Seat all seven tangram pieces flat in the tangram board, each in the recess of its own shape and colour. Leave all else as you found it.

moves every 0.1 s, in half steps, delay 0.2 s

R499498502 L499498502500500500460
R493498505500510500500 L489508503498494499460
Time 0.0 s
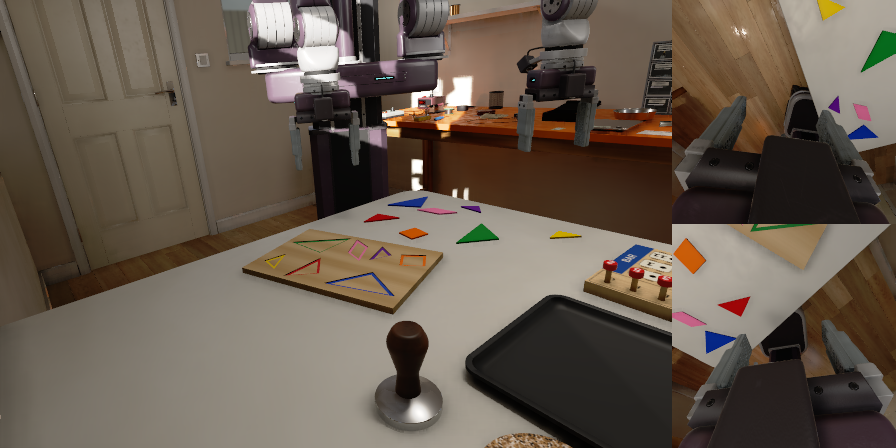C520 R498544442500600499400500492094e484431481 L598543438500600501400500493094e583432479

R481498511500526500500 L473522504493486496463
R465500520500544500500 L451538508489478495500
R449498525500558500500 L429548511486470493500
R442498531500566500500 L419550513484464492500
R441498533500568500500 L418552512481464493500
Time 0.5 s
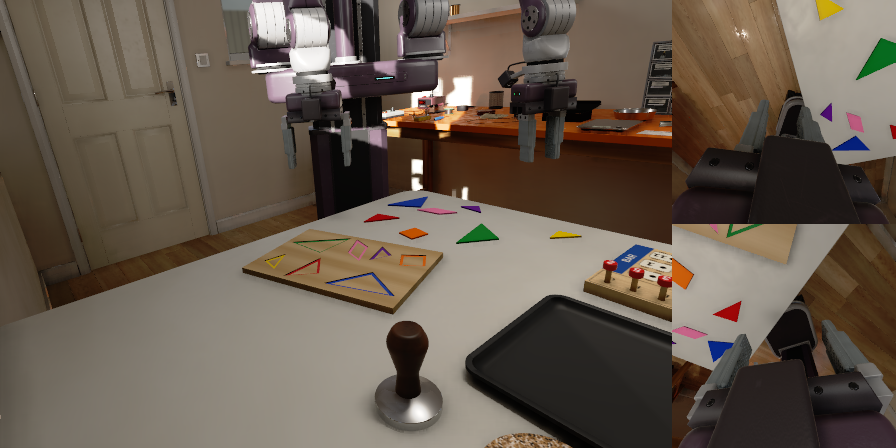C520 R491544445500600500402500522094e480429482 L589551439504600495403503478039e577434477

R442498531500566500500 L422550512482466495500
R442500531500568500500 L427548510483470498500
R444500530500566500500 L445542510485476499500
R451498526502558501500 L464536509488482501500
R465498520501546503500 L482524504493490501500
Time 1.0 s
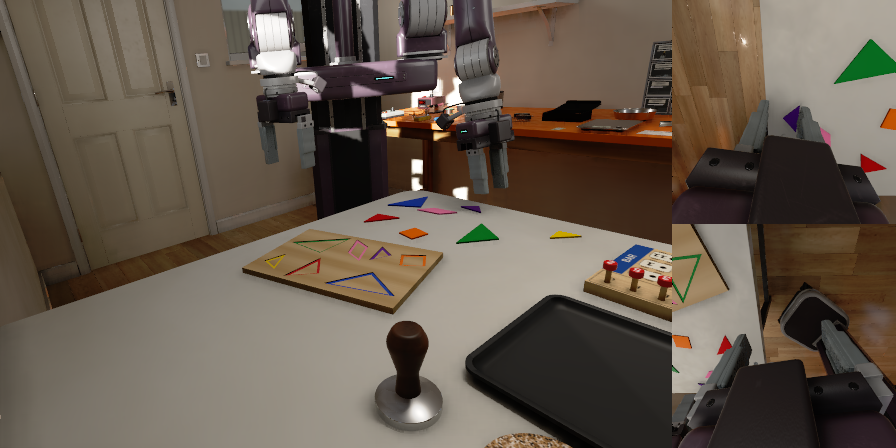C520 R475545453501600499434501575094e471425486 L570565441512598483413502450039e562445481

R478498513501532503500 L492512503
R487498507499518502500
R495498504500508500500
hold
hold
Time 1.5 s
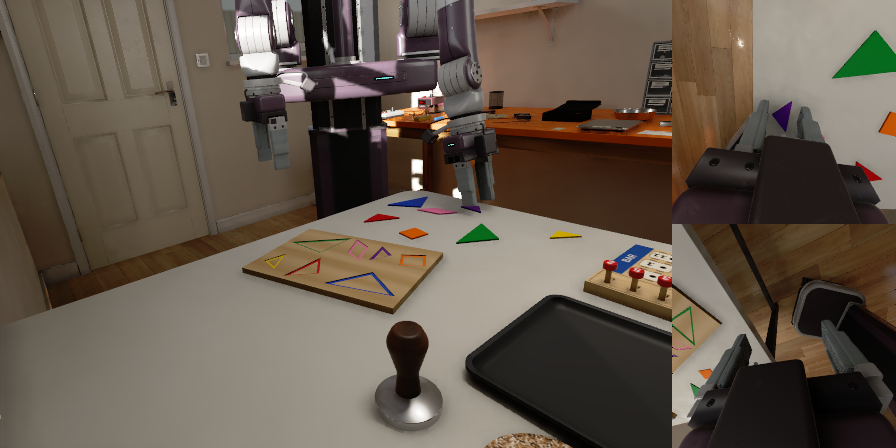C520 R470544456501600499456501590094e468424487 L567568442513597480416500447039e560449483

hold
hold
L501498503
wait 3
L501508503500500500496
L503516504500500500491
L503516504
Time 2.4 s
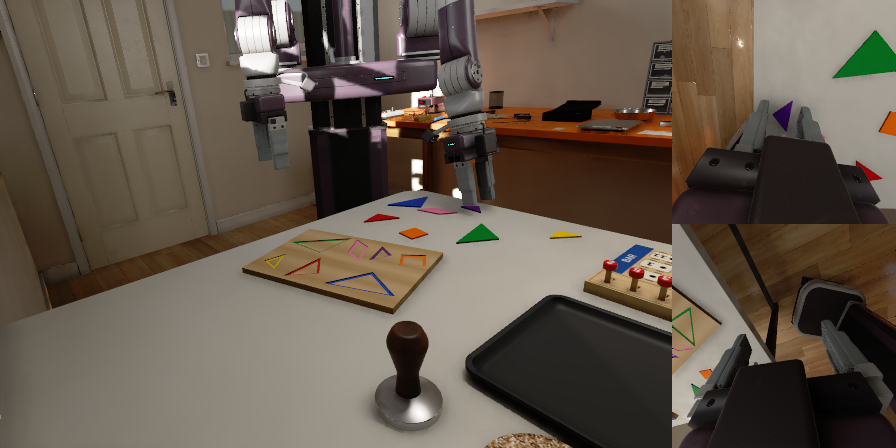C520 R470544456501600500456501590094e468424487 L567568442513597480415500447038e560449483

L501510503
hold
hold
hold
L500500500498500499490
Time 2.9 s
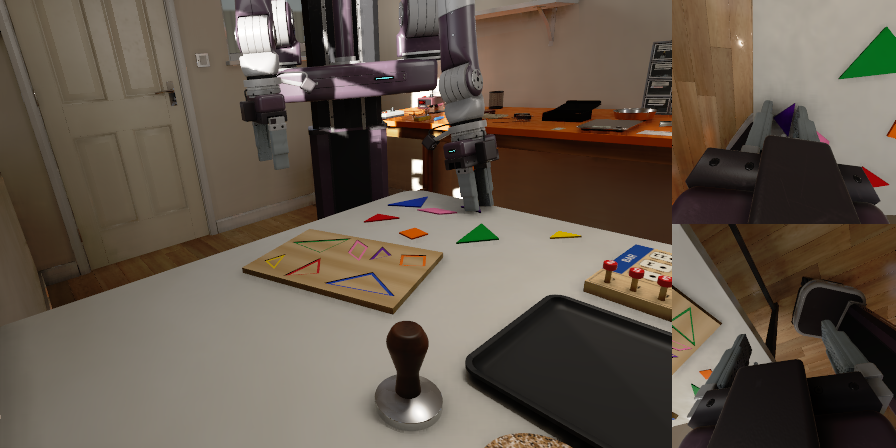C520 R470544456501600500456501590094e468424487 L568571442513597480415500447030e560452483

hold
hold
hold
L501500503500500500495
hold
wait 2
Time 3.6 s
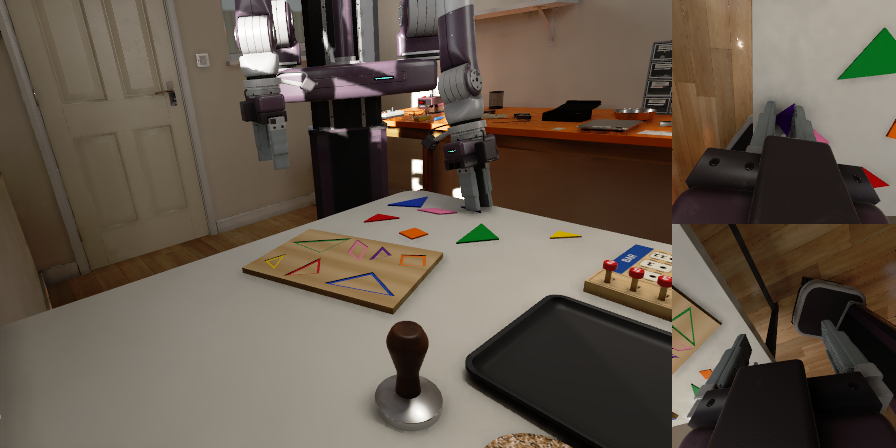C520 R470544456501600500456501590094e468424487 L568571442513597480415500447024e560452484

L496488498500504500500
L490476493502510501500
L475464478502518501500
L458462463502526501500
R499498502 L441468448504534502500
L429480437504538502500
L426490433502540501500
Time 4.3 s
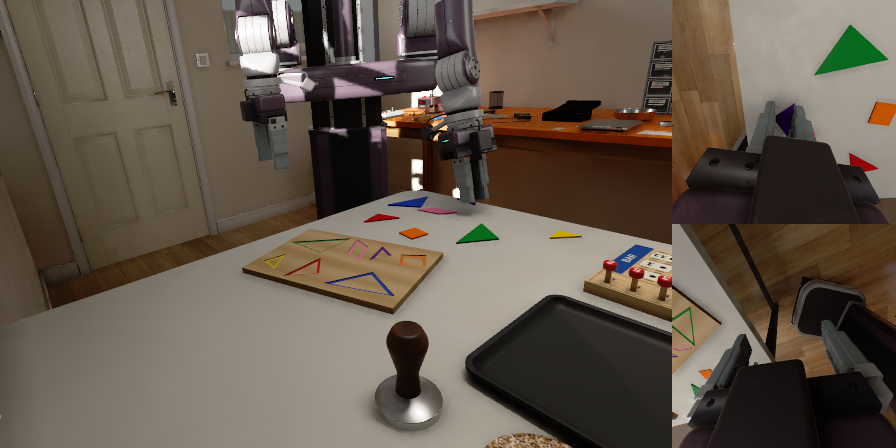C520 R470544456500600500456501590094e468424487 L561564436509597479408501460024e557444477

L426494430499542502500
L425496432499542502500
L425496432498540504500
L426496430498542504500
L424496430496542503500
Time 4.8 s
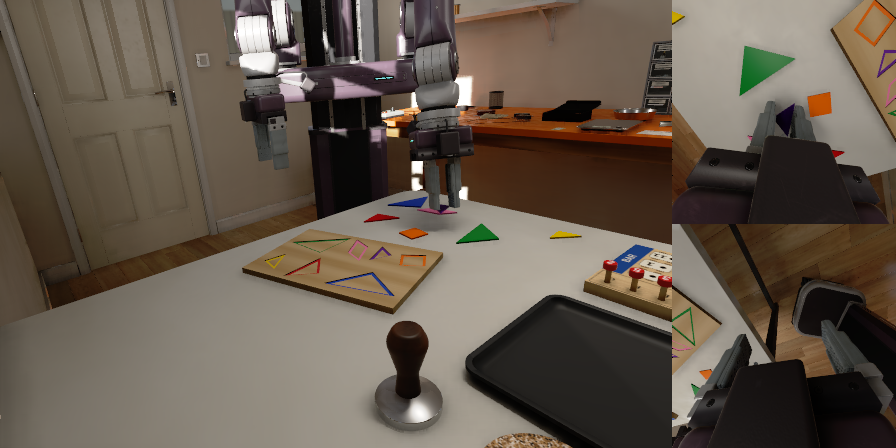C520 R470544456500600500456501590094e468424487 L542562418501598480400501496024e547449468

L426498430495540502500
L427498431495540502500
R501498503 L435504438495538502500
L446512448494532504500
L464520466495522502500
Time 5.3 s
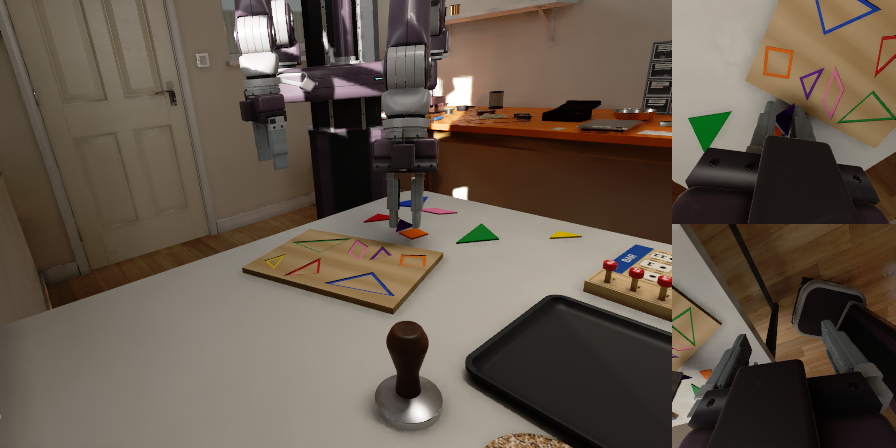C520 R470544456501600500456501590094e468424487 L522563400493598480406500533024e540465464

L479520480495514502500
L491512491497508501500
hold
hold
hold
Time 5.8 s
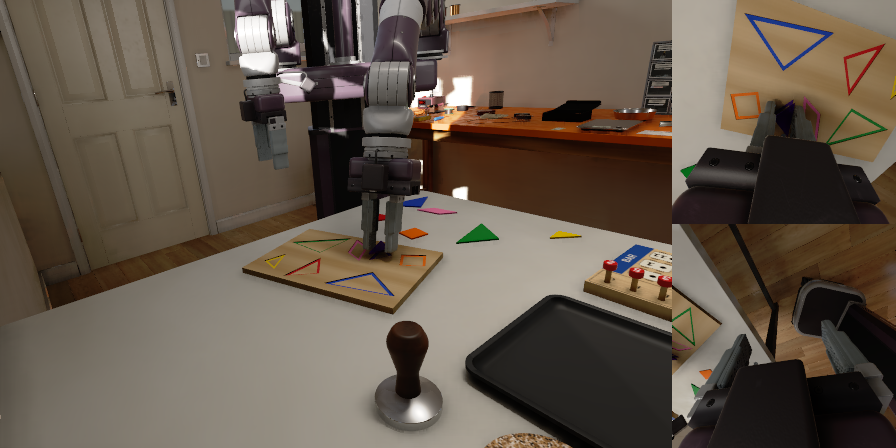C520 R470544456501600500456501590094e468424487 L515568393488597479412500548024e539478464

hold
hold
L502496501
hold
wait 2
L503504504
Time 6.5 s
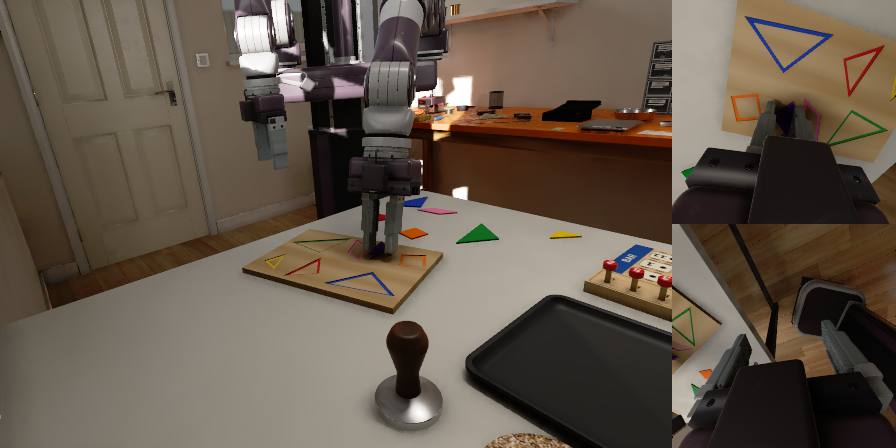C520 R470544456501600500456501590094e468424487 L515567393488597479412500547024e539478464

L503508504498500499500
L503506504
L501502503500500500510
L501500503500500500504
hold
hold
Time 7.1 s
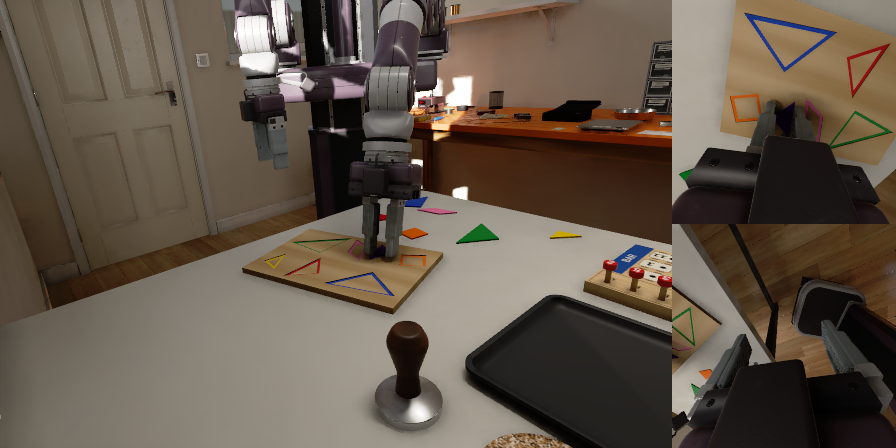C520 R470544456501600500456501590094e468424487 L515569393489597479412500547034e539479464

hold
L504496502
hold
L504498502
L504498502
L502496501
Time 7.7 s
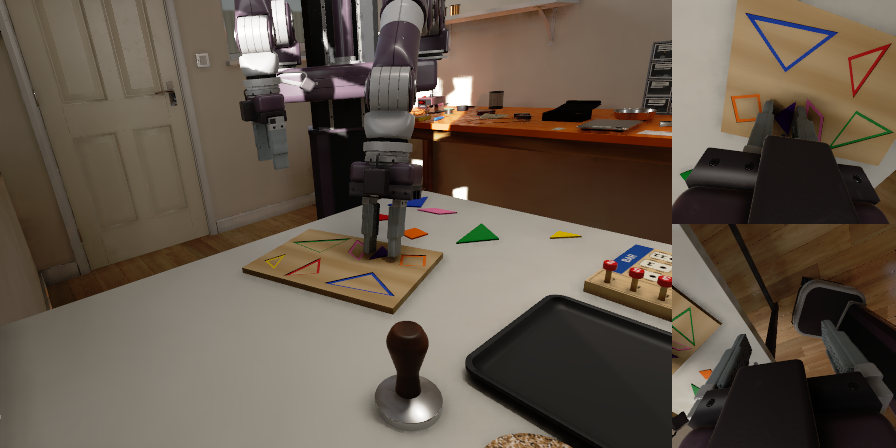C520 R470544456501600500456501590094e468424487 L516569393489597479412500547028e539479464

L501494503
L500496504
hold
hold
hold
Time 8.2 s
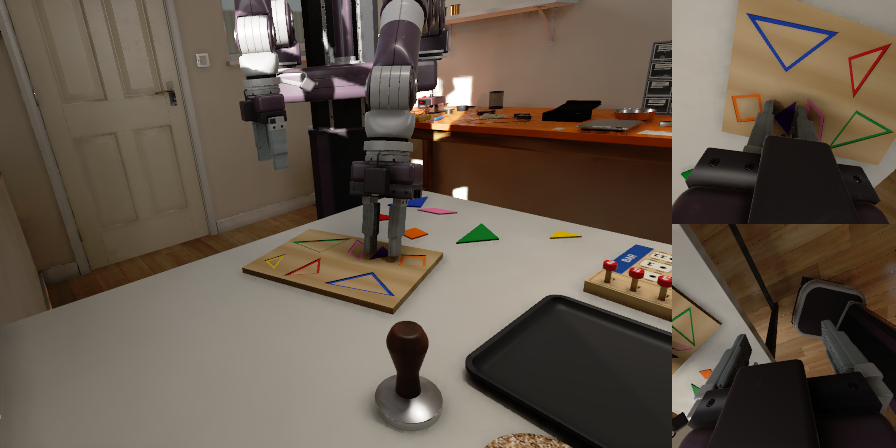C520 R470544456501600500456501590094e468424487 L516569393489597479412500547028e539479464

L505486503500496500500
L515474506500490500540
L535468511500482500540
L558474518502476501536
L581482521503470499500
L597492525503464499500
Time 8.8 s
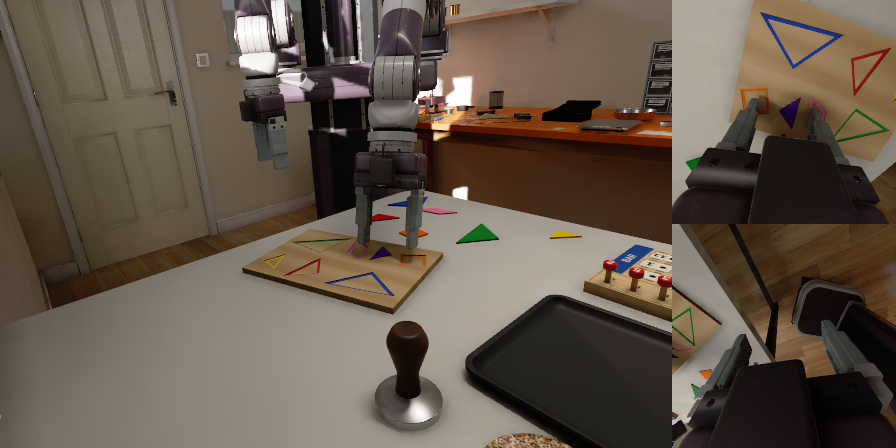C520 R469544456501600500456501590094e468424487 L521564394491597478408500539082e542468463

L605500527501462498500
L604504526500462500500
L593512525500466500500
L577520521500470500500
L554526517501478498500
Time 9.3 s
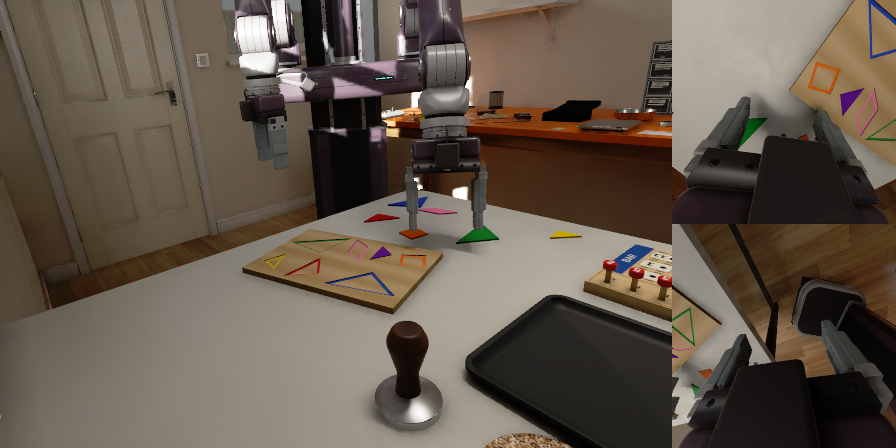C520 R470544456501600500456501590094e468424487 L546563400498597476400500508084e553458464

L533524510499486497500
L515514506
L505504503500498500500
hold
hold
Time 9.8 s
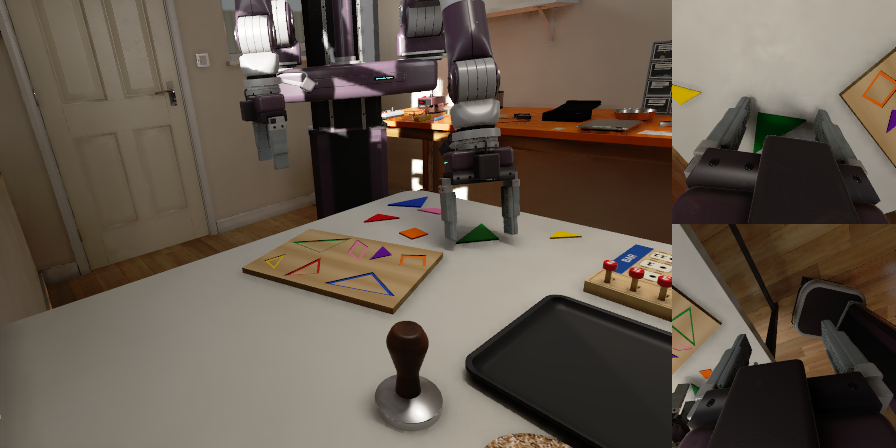C520 R470544456501600500456501590094e468424487 L556569403502597476400500494084e557461463

hold
hold
L499498502
L496498503
hold
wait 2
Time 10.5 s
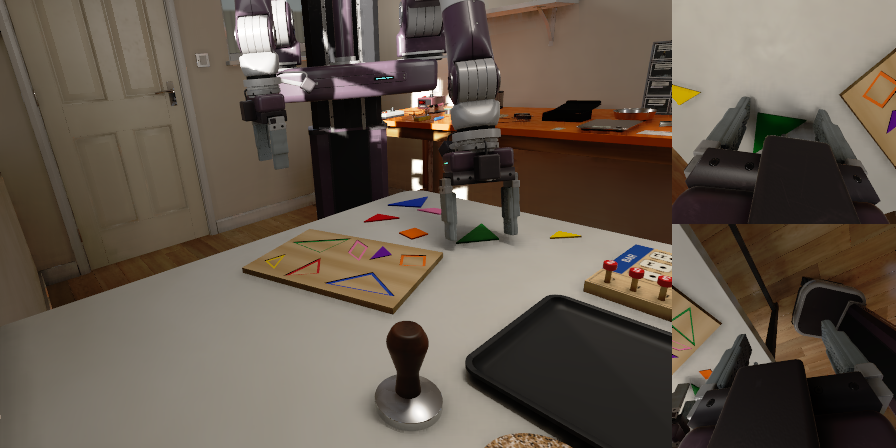C520 R470544456501600500456501590094e468424487 L555569403502597476400500494084e557461463

L500504500500500500496
L500510500500500500491
L499512502
L501508503
hold
hold
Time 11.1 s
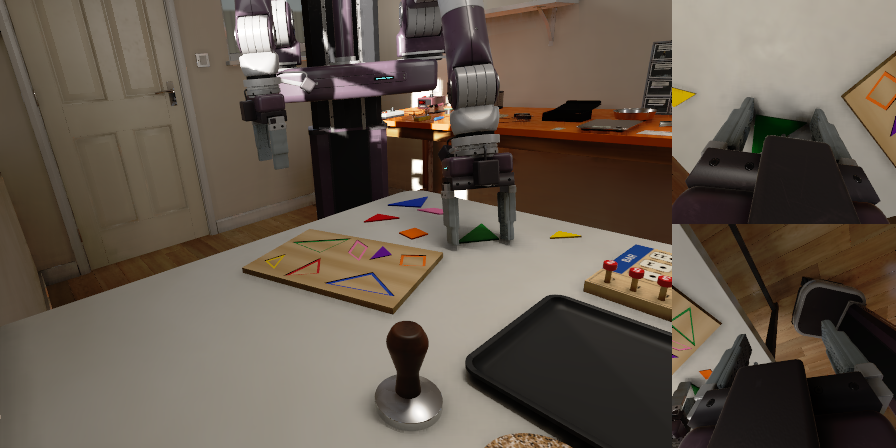C520 R470544456501600500456501590094e468424487 L555571403502597477400500494075e557463463

L500500500500500500490
hold
hold
hold
L495488502500502500500
L487476504500508500500
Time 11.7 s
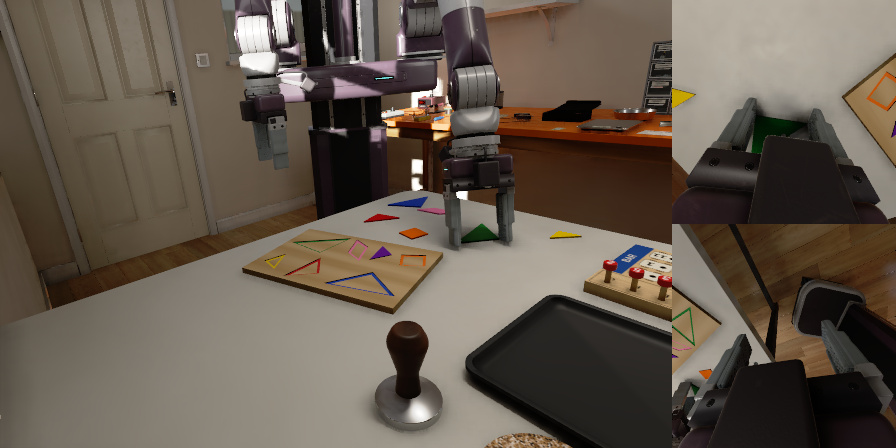C520 R470544456501600500456501590094e468424487 L555571402502597477400500494070e557463463

L467462503500516500500
L444460505503522499500
L419468504503528499500
L405480505502532501500
L399490504502532501500
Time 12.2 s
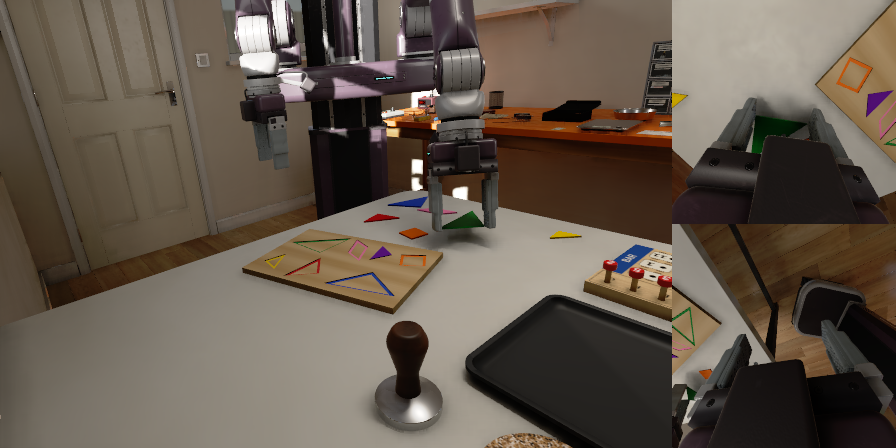C520 R470544456500600500456501590094e468424487 L544564403499597478400501510070e551457464

L399496504502532501500
L400498507501534503500
L400500507501534503500
L399498504499534502500
L399498504499534502500
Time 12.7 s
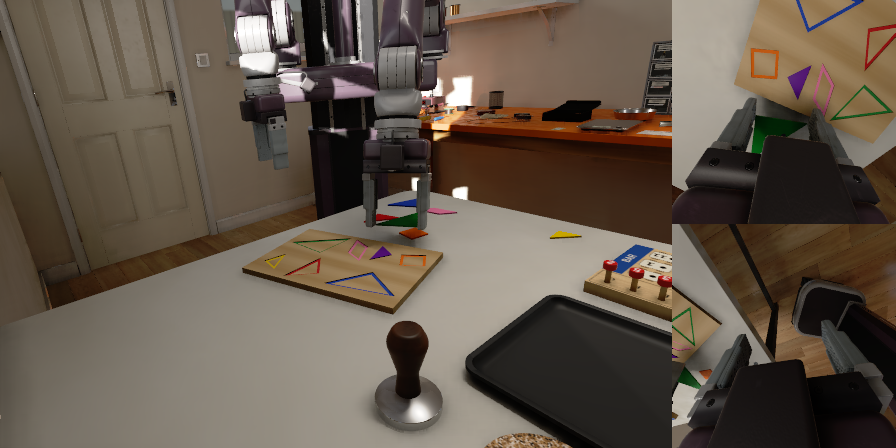C520 R470544456501600500456501590094e468424487 L517563404492598481408500539070e538461466

L400498507498534504500
L402500506498534504500
L412506505496530503500
L428514504496526503500
L451522504498520504500
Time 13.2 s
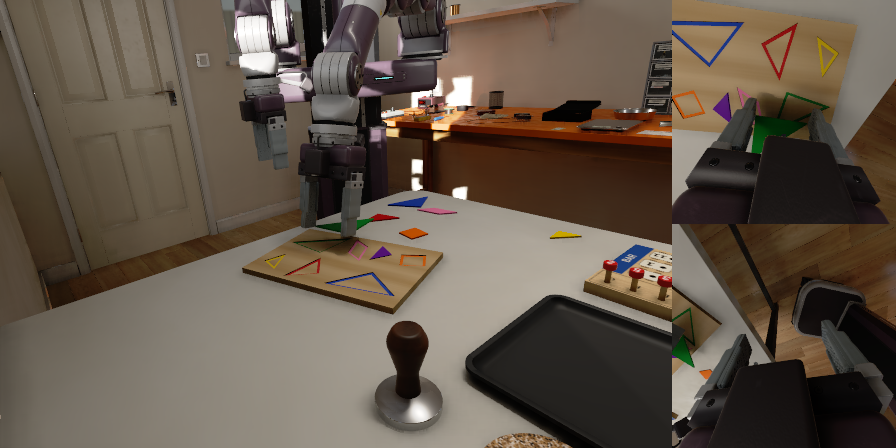C520 R469544456501600500456501590094e468424487 L491563405486598483424500565070e526472469

L471522503499512502500
L488514501499506502500
L497504501
hold
hold
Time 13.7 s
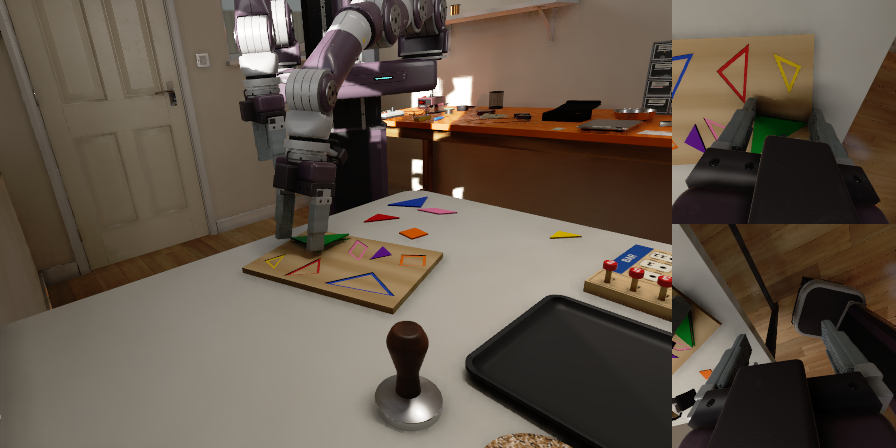C520 R469544456501600500456501590094e468424487 L484568405483597484431499572070e523483470

hold
hold
hold
L505496503
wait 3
L503502504
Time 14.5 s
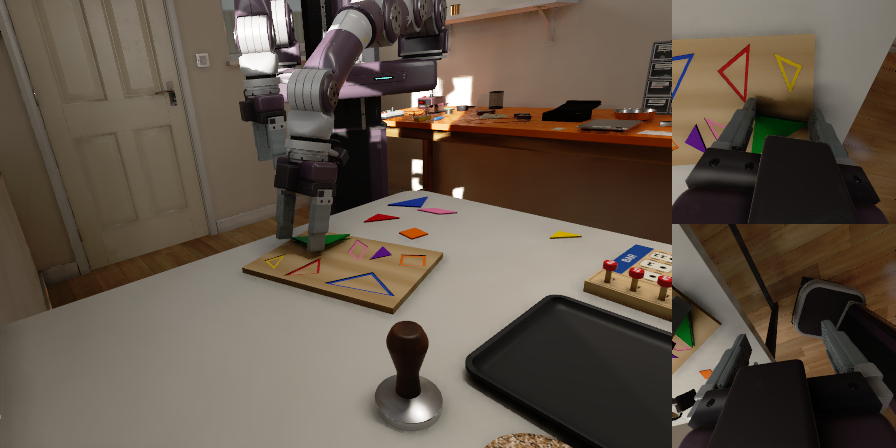C520 R469544456501600500456501590094e468424487 L484568405482597484431499572070e524482470

L504506505498498499500
L504506505
hold
L501500503
hold
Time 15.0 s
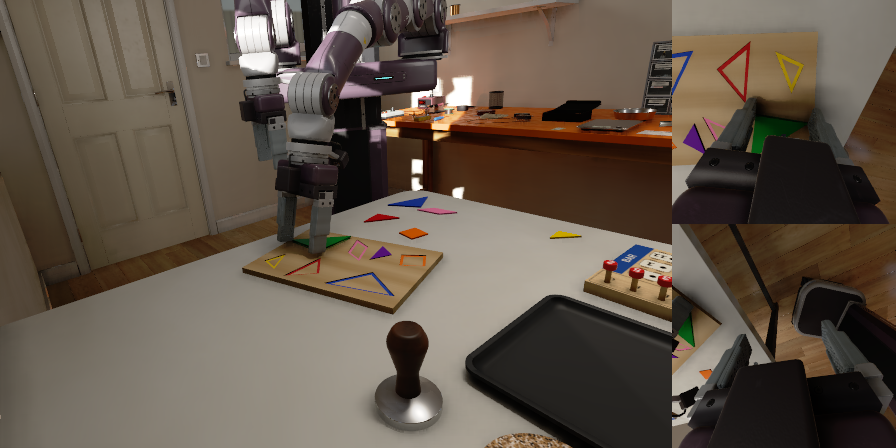C520 R469544456501600500456501590094e468424487 L484569405483597483430500572070e523482470

hold
hold
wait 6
L504498502500502500510
L504498502500502500506
L503498504500500500500
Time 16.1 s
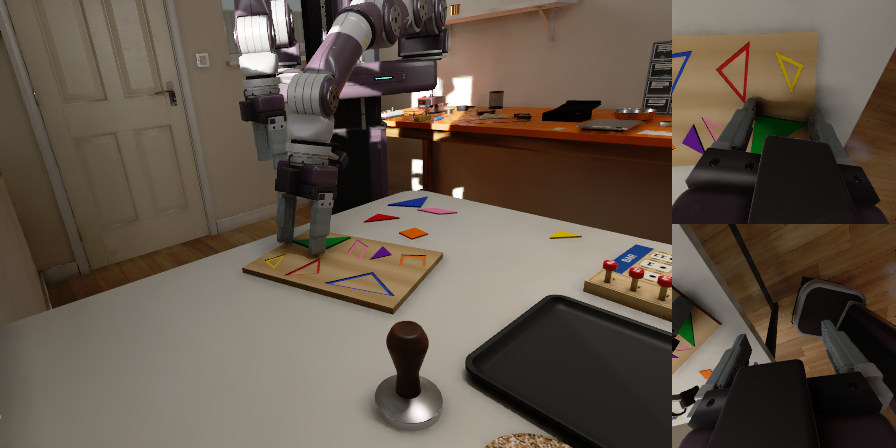C520 R469544456501600500456501590094e468424487 L484569405483597484431500572080e524483470

hold
hold
hold
L507486504500502500500
L513474505500504500474
L533468510499506502500
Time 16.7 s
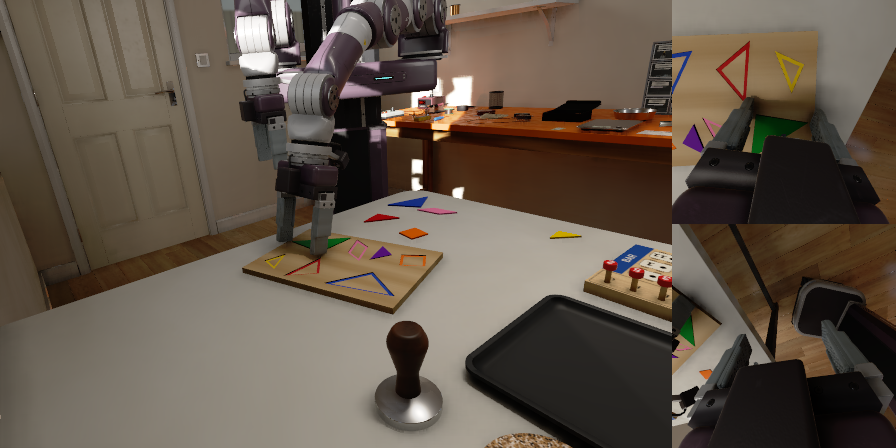C520 R469544456501600500456501590094e468424487 L484569405483597484431500572076e524482470

L554470517499508502500
L575478520499512502500
L587490524499514502500
L593496525498514504500
L595498526498514504500
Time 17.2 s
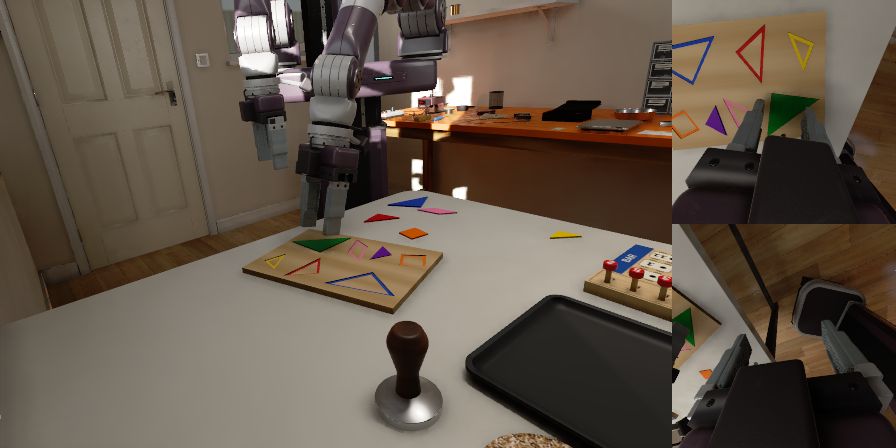C520 R469544456501600500456501590094e468424487 L497563408480597484437500578050e531463468

L595500524499514502500
L593504525499514502500
L583514522499514502500
L569522519499512502500
L547524513499508502500
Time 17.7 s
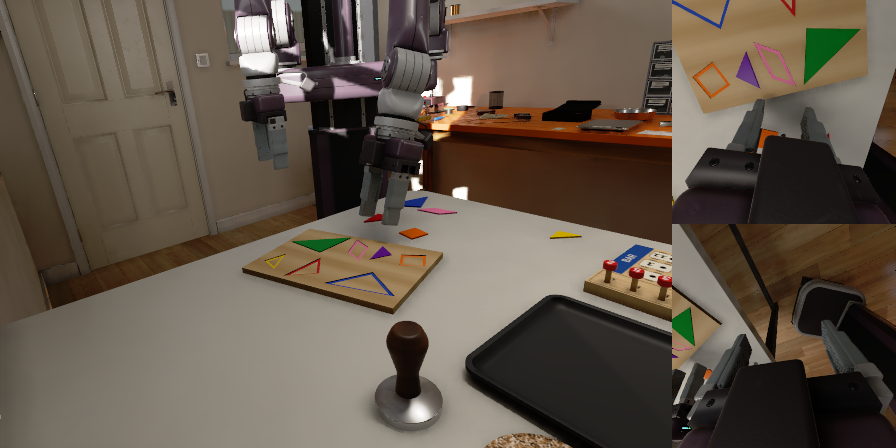C520 R470544456501600500456501590094e468424487 L521563414475596485447500585050e546455467

L529522508
L512514506500502500500
hold
hold
hold
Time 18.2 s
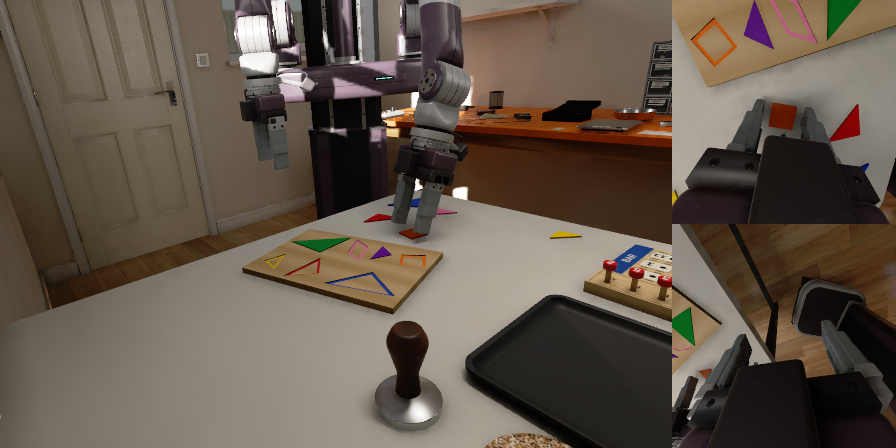C520 R470544456501600500456501590094e468424487 L530569417473595486452499588050e551458467

hold
hold
hold
L499498502
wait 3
L499506502498500499496
L499510502498500499491
L499512502
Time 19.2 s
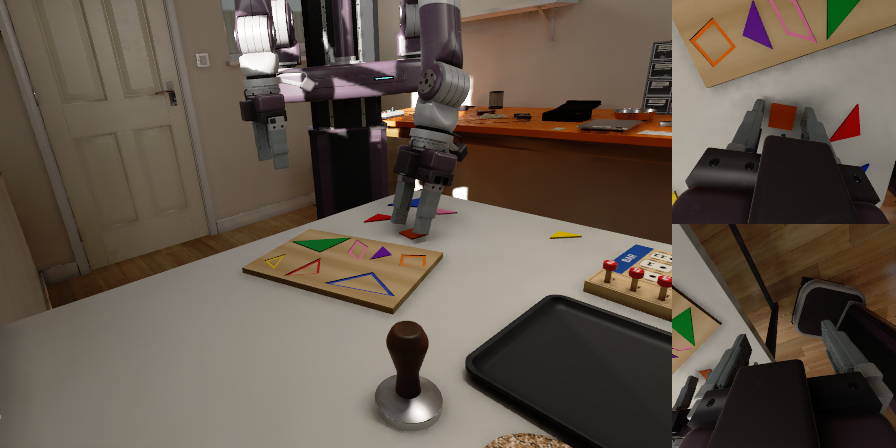C520 R470544456501600500456501590094e468424487 L530569417473595486452500588046e551458467

L499508502
L501504503
L501500503500500500490
hold
hold
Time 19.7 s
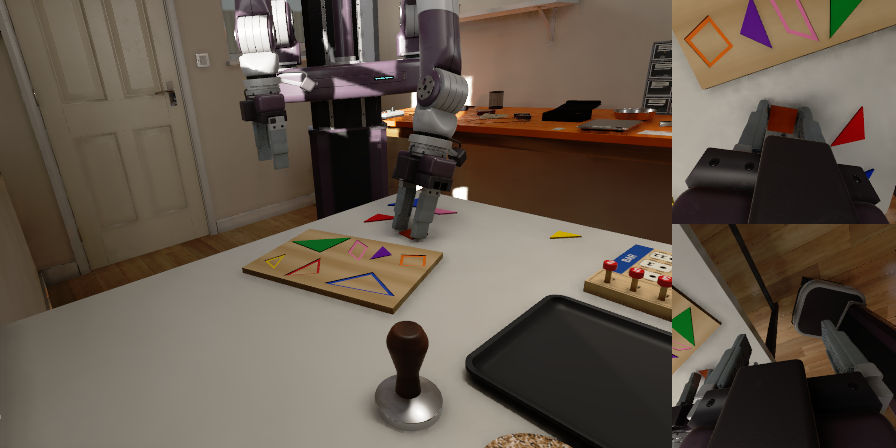C520 R470544456501600500456501590094e468424487 L529571417474595485452500588035e551460467

hold
L502500501500500500495
hold
hold
hold
L499488497500494500500
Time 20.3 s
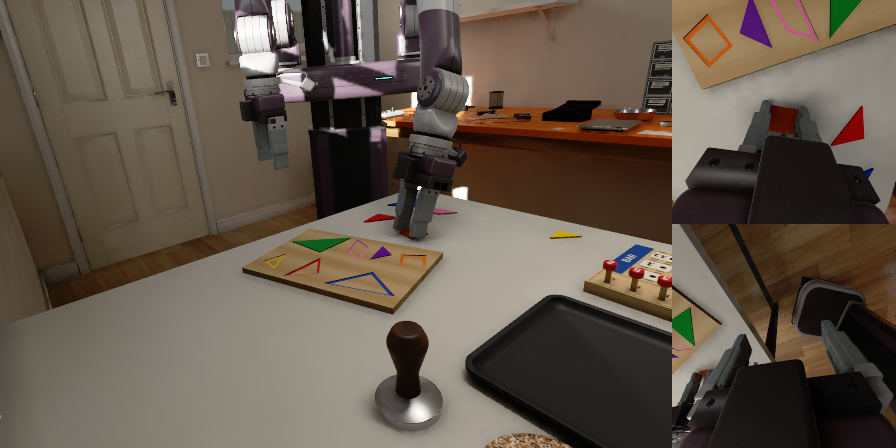C520 R470544456501600500456501590094e468424487 L529571417473595486452500588034e551460466

L499476488501484498500
L496464464501466498500
L493460443502450496500
L490468419502438496500
L489480402499432497500
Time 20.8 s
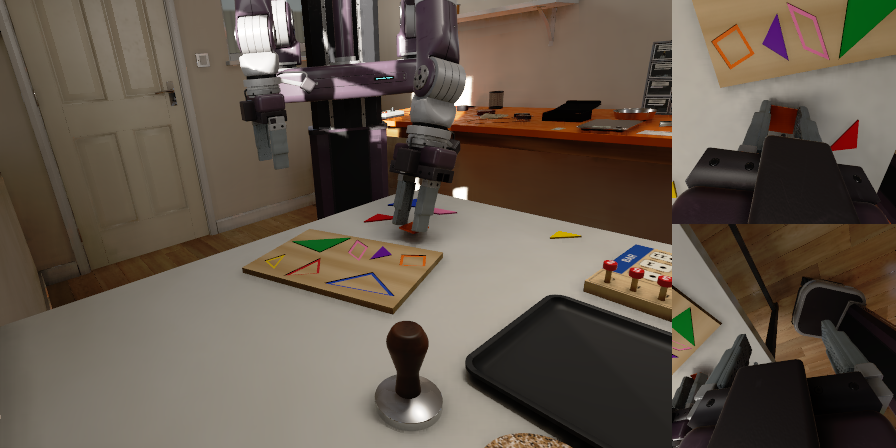C520 R470544456501600500456501590094e468424487 L529565409479596482433499575034e549457466

L489492407497434501500
L491500421495440502500
L494510445493456501500
L498516470495472502500
L499512488496486503500
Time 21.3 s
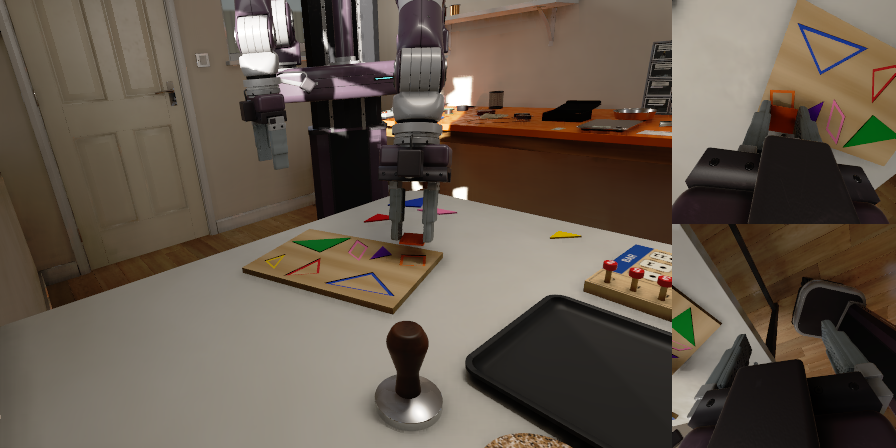C520 R470544456501600500456501590094e468424487 L526564388492596473405501530034e544474463

L501504498497494501500
L501500503
hold
L501500503
L499506502
